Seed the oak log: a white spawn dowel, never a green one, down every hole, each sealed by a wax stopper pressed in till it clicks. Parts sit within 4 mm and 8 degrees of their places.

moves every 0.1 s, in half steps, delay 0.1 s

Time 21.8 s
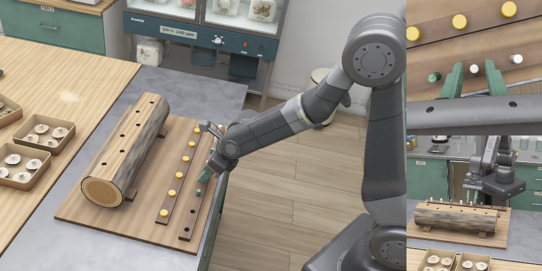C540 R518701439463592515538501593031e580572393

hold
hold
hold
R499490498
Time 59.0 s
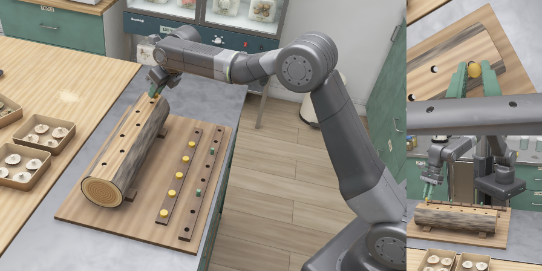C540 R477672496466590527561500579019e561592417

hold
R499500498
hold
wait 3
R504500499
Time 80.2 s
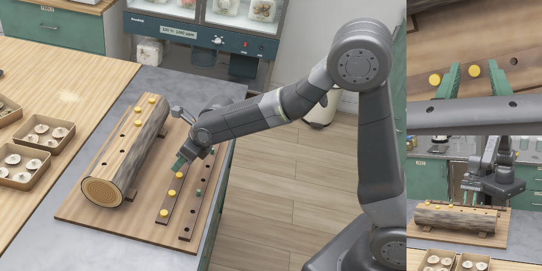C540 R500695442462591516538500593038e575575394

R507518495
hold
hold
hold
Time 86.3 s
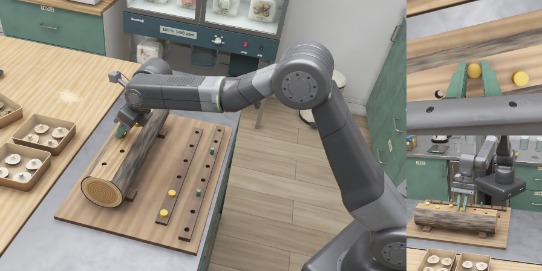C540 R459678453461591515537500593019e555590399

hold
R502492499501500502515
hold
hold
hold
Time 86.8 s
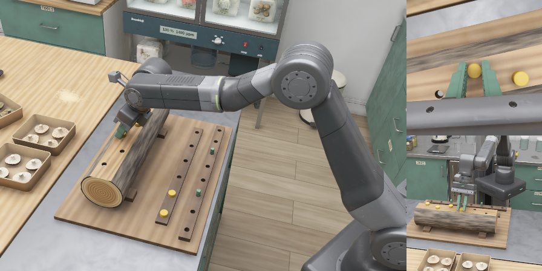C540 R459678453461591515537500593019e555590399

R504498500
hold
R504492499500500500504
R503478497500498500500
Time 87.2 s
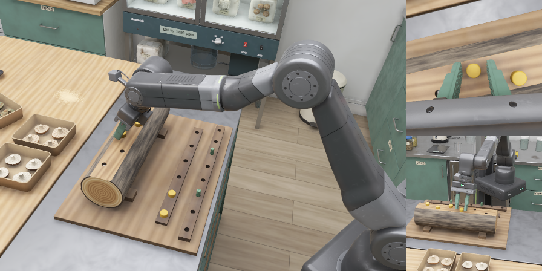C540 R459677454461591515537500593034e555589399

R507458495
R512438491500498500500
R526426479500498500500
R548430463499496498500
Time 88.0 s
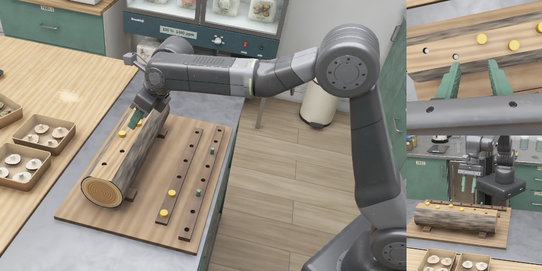C540 R473660443461591514533500594038e572576391

R564572450499496498500
R560580454499496498500
R553586459499496498500
R550590462500496500500
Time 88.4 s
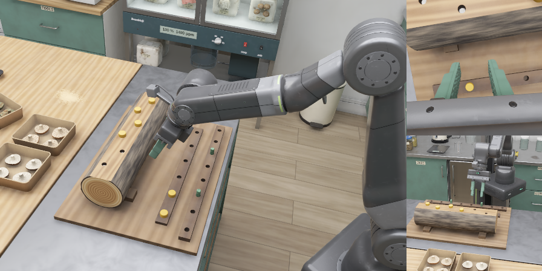C540 R487675432461591512530500595038e578572387

R542586469500496500500
R532574477
R520554486499498498500
R512534491
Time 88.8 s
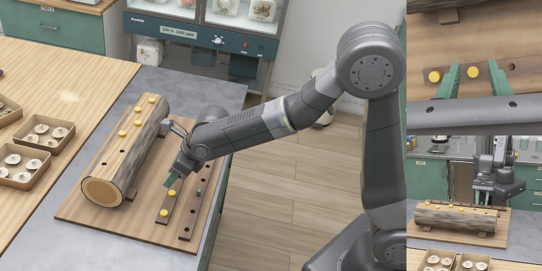C540 R496695425461591511528500596038e573574387

R506518493500498500500
R505506496
hold
hold
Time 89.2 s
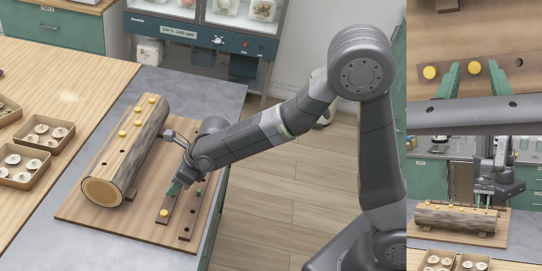C540 R497699424461591511527500596038e572575387

R498512501
R496524500
R496524500
R498514501
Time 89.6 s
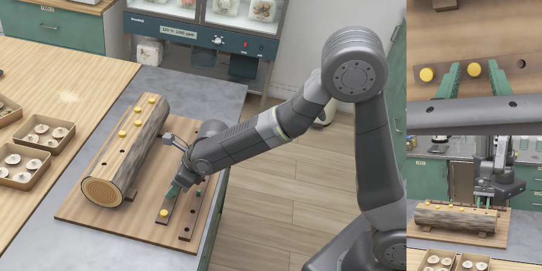C540 R496702424461592511527500596038e570576387

R502506499
hold
hold
R502498499500500500462
hold
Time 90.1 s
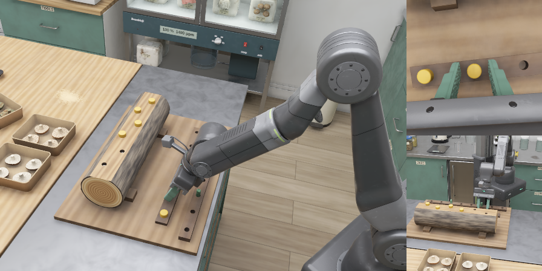C540 R496703424461591511527500596038e568577388

hold
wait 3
R502498499
R502490499
R502478499
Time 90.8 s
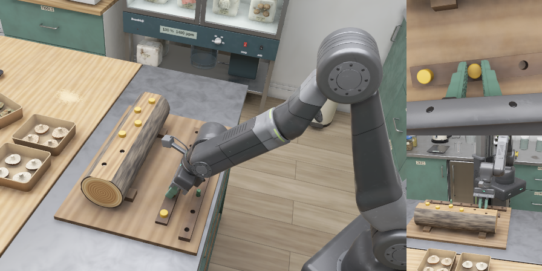C540 R496703424461592511527500596019e568577388

R498460501
R493442503
R479428508
R466420513
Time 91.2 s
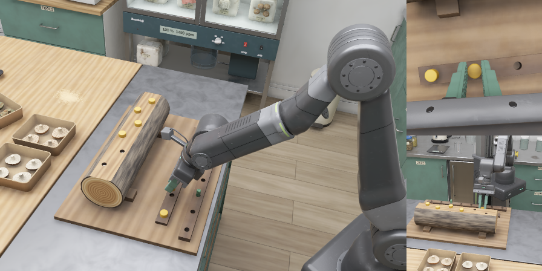C540 R495696425461592511527500596019e573574387

R454422515
R445428519
R436438524
R431448526
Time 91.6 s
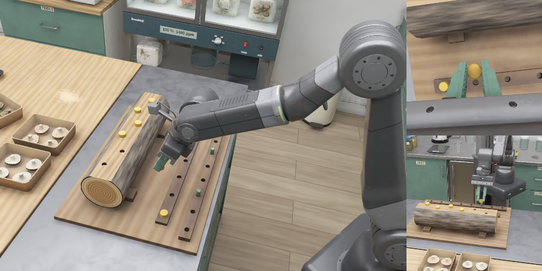C540 R485679428461592511527500596019e576573386

R425464527
R425476527
R435492525
R450502519
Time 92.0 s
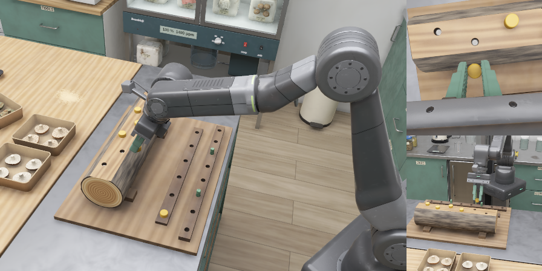C540 R468671435462592511527500596019e565580390

R469508509
R484506504
R496502501
hold
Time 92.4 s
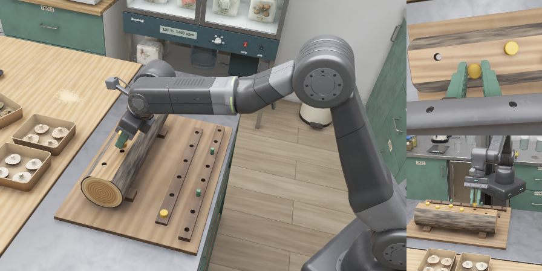C540 R461672437461592511527500596019e561583392

hold
R502498499
R502500499
R502508499
R499514498
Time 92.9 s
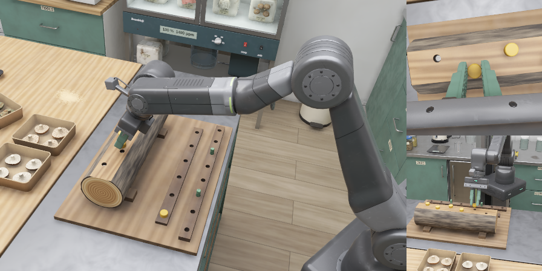C540 R461673437461592511527500596019e560583392

R499516498
R502518499
R504520499
R504524499
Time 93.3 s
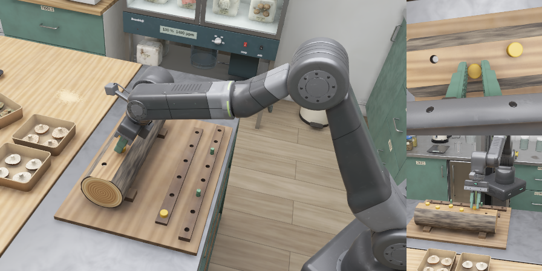C540 R461677437461592511527500596019e559584392

R502530499
R502538499
R502538499
hold
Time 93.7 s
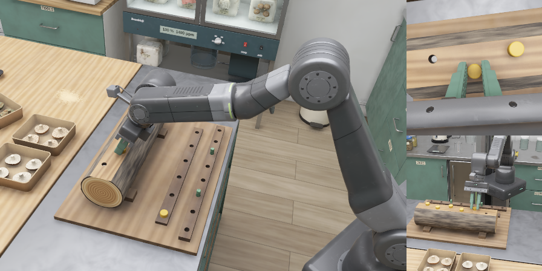C540 R461678437459591511527500596020e558585392

hold
R502520499
R502506499
R502500499
R502494499
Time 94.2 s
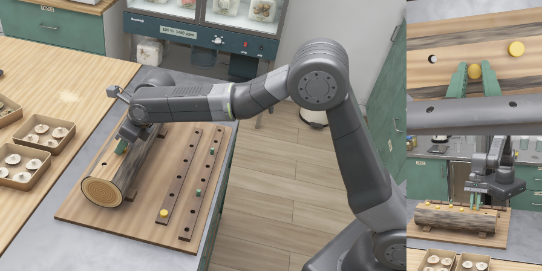C540 R461678437460591511527500596019e559585392

R502492499
hold
hold
R502492499501500502515
hold
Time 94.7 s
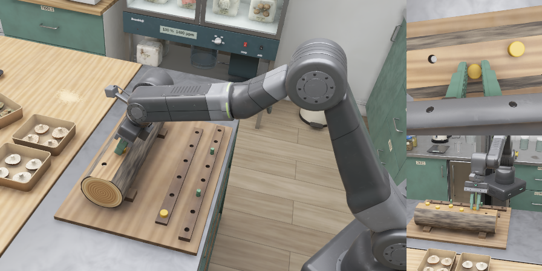C540 R461678437462592511527500596019e558585392

hold
hold
hold
hold
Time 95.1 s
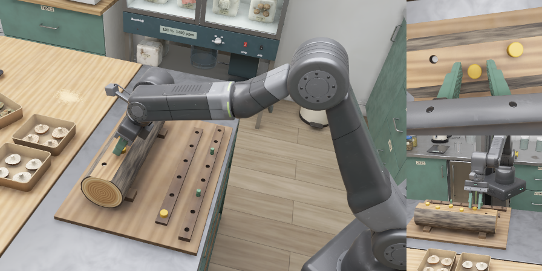C540 R461677437461591511527500596034e559584392

R504492499500500500504
R504478499
R505458496500498500500
R510440492
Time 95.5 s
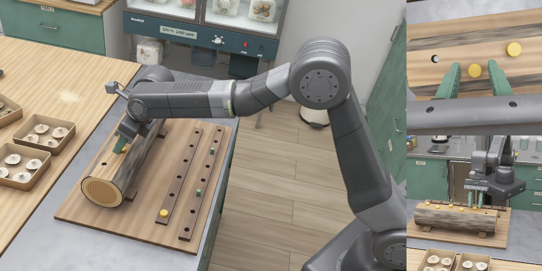C540 R461674437461591511527500596038e560584392

R523430481500498500500
R542430463500496500500
R557454446500496500500
R566494437500496500500
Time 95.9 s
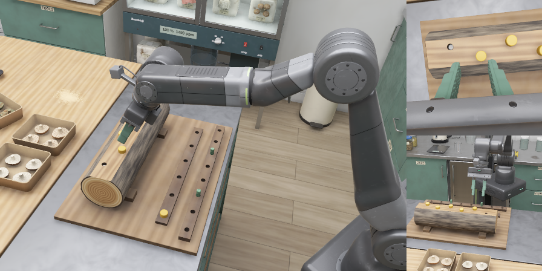C540 R469660430461591510524500597038e571575387

R568534436500496500500
R563560442500496500500
R555574447500496500500
R549582454500494500500
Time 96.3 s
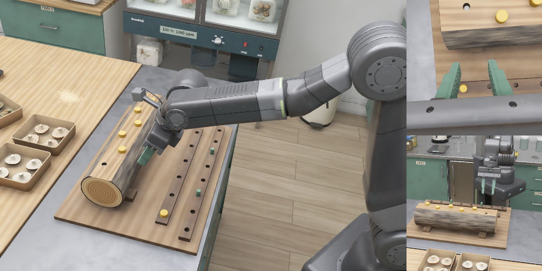C540 R480669418460591509522500598038e579571382

R546586457
R541590461498496501500
R533584468
R526572477500496500500
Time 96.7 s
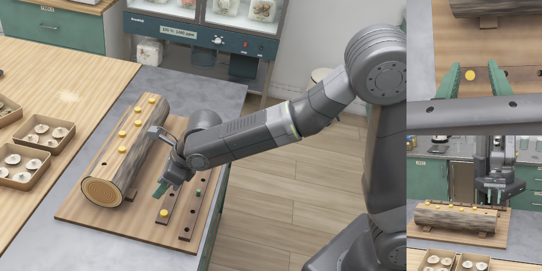C540 R489688410459591507518500598038e577571380

R518552485
R511532489
R506518493
hold
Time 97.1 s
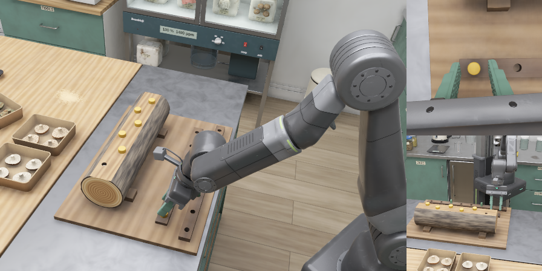C540 R492698407459591507517500599038e571574379

hold
hold
R500510500
R498522501
R498524501
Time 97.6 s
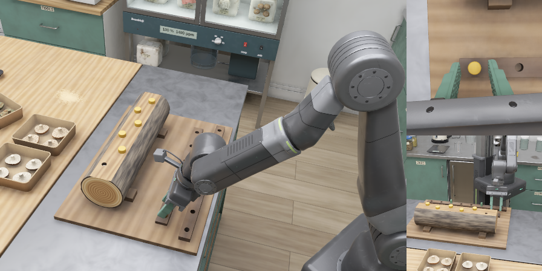C540 R492699407459591507517500599038e571575380

R499514498
R501506497
hold
hold
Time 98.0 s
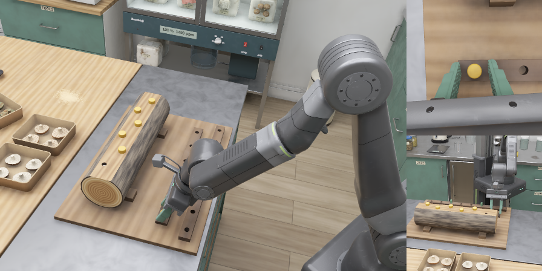C540 R491703407459591507517500599038e568577380

R502498499500500500462
hold
hold
hold
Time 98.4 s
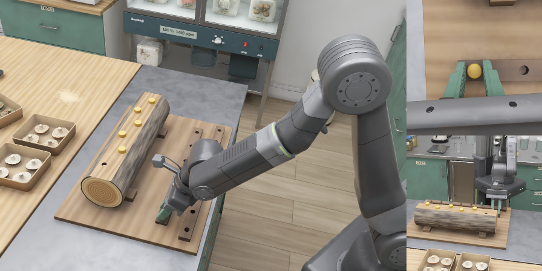C540 R491703407460591507517500599020e568577380

R504496499
R504488499
R502478499
R497458503
